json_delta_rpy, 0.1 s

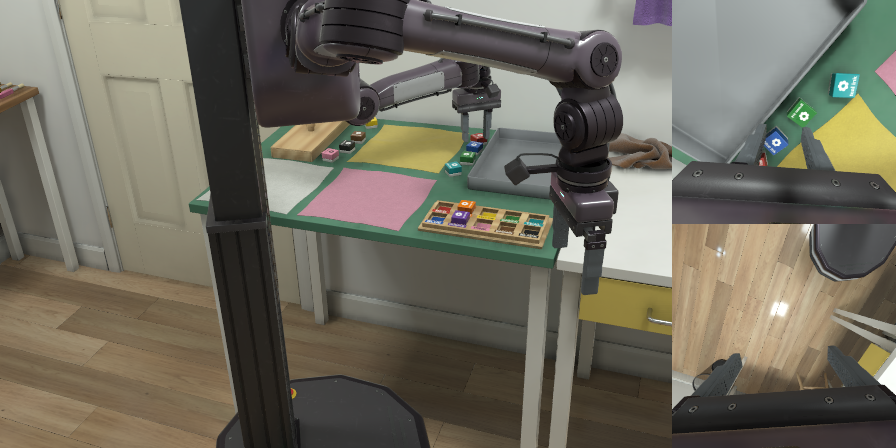R 386 -478 265, 0 0 -100, 0 100 0, 110. L 463 435 67, 0 -1 -100, -99 -13 0, 44. Base. Camera 32 -1375 862, 3 87 -49, 99 -7 -7

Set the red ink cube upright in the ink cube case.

{"left": {"position": {"x": 6.2, "y": 18.0, "z": 0.1}, "rotation": {"roll": -0.1, "pitch": 0.1, "yaw": 1.8}}}
